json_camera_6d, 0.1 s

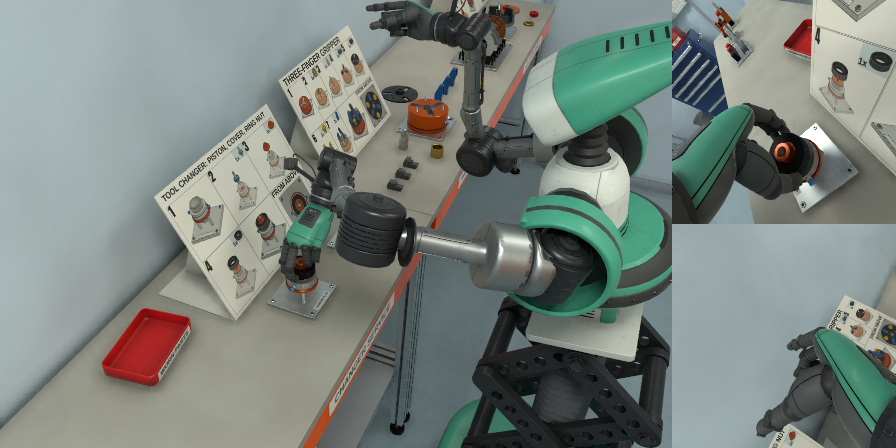R 80 -444 1417, -100 8 2, -3 -58 82, 72, tips 15 -12 123, 15 106 124, 6 44 75, -10 40 66, -21 39 60. L -71 84 1350, -1 80 60, 55 -50 67, 51, tips 15 -14 124, 23 -80 125, 6 -80 125, -10 -43 56, -22 -42 51. Base. Camera 966, 0 -80 -60
{"right": {"position": [0.080, -0.444, 1.417], "rotation": [-0.083, -0.812, -0.577, -0.029, -0.577, 0.816], "gripper": 0.072, "thumb": [0.015, -0.012, 0.123], "index": [0.015, 0.106, 0.124], "middle": [0.006, 0.044, 0.075], "ring": [-0.010, 0.040, 0.066], "little": [-0.021, 0.039, 0.060]}, "left": {"position": [-0.071, 0.084, 1.350], "rotation": [-0.832, -0.342, 0.436, 0.554, -0.499, 0.666], "gripper": 0.051, "thumb": [0.015, -0.014, 0.124], "index": [0.023, -0.080, 0.125], "middle": [0.006, -0.080, 0.125], "ring": [-0.010, -0.043, 0.056], "little": [-0.022, -0.042, 0.051]}, "base": [0.000, 0.000, 0.000]}

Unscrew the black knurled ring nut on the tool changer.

{"right": {"position": [0.080, -0.444, 1.417], "rotation": [-0.083, -0.812, -0.578, -0.029, -0.578, 0.816], "gripper": 0.071, "thumb": [0.015, -0.012, 0.123], "index": [0.015, 0.106, 0.124], "middle": [0.006, 0.044, 0.074], "ring": [-0.010, 0.040, 0.067], "little": [-0.021, 0.039, 0.060]}, "left": {"position": [-0.072, 0.083, 1.350], "rotation": [-0.791, -0.377, 0.482, 0.612, -0.474, 0.633], "gripper": 0.050, "thumb": [0.013, -0.014, 0.124], "index": [0.024, -0.081, 0.125], "middle": [0.006, -0.081, 0.125], "ring": [-0.010, -0.044, 0.056], "little": [-0.021, -0.041, 0.051]}, "base": [0.000, 0.000, 0.000]}
